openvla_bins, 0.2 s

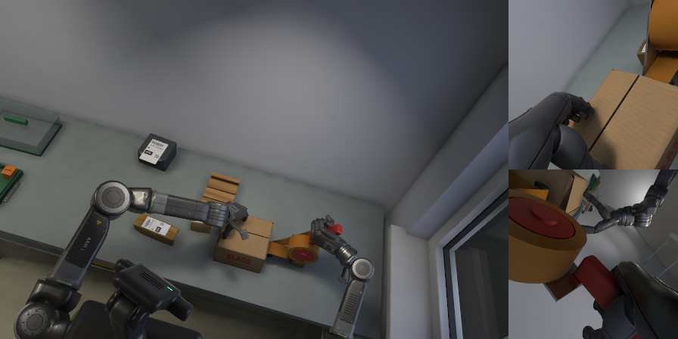R 213 165 1389, -5 -72 69, -97 -13 -20, 1, tips 6 14 123, 14 29 76, 5 31 76, -9 28 73, -19 29 71. L -69 200 1448, -15 60 78, -61 56 -56, 84, tips 14 3 125, 21 -97 126, 4 -96 125, -13 -98 122, -27 -95 107. Base. Camera 1387, 16 -61 -77

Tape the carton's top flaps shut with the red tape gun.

130 121 121 128 128 128 0 128 128 128 128 128 128 128 128 128 128 128 128 128 128 128 128 128 128 128 128 128 226 128 127 128 128 128 128 128 128 128 128 128 128 128 128 128 128 128 128
